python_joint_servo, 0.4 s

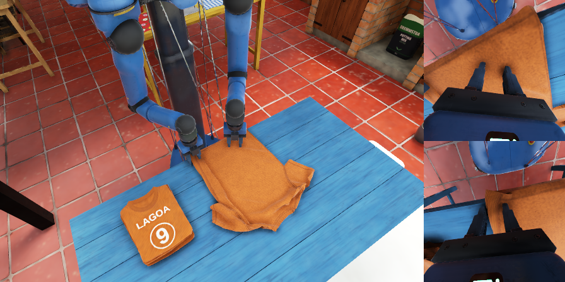R joints -18 -23 131 0 -109 19, 276 -149 797, 0 1 -100, 1 100 1, 36. L joints -36 -10 121 0 -111 2, 310 47 795, 0 0 -100, 57 82 0, 40. Torso joints 638. Base. Camera 863 -331 1676, -56 27 -79, 51 86 -7
right.servo_j([-0.316, -0.394, 2.293, 0.008, -1.899, 0.326])
right.gripper.move(0.036)
left.servo_j([-0.632, -0.169, 2.108, 0.004, -1.940, 0.027])
left.gripper.move(0.040)
torso.move(0.638)
base.move(0.000, 0.000, 0.000)

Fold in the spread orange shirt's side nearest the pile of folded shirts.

right.servo_j([-0.263, -0.403, 2.293, 0.005, -1.892, 0.272])
left.servo_j([-0.632, -0.168, 2.105, 0.004, -1.938, 0.028])
